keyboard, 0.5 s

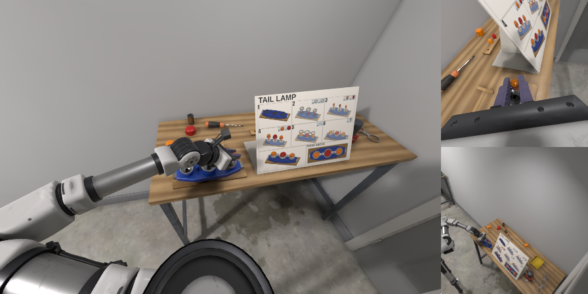R 54 437 393, 66 57 50, 60 0 -80, 17. Base. Camera 538, 0 71 70, 100 0 0

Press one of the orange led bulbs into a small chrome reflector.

> a13 f7 w3 x9
